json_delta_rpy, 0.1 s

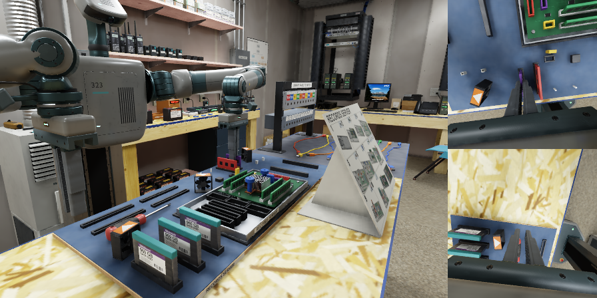R 508 -305 108, 0 0 -100, -100 -5 0, 13. L 419 289 54, 0 0 -100, 6 -100 0, 4. Camera 993 -475 325, -61 75 -24, 78 63 0

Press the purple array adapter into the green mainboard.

{"left": {"position": {"x": 5.9, "y": -1.9, "z": 17.1}, "grip": 0.00}}
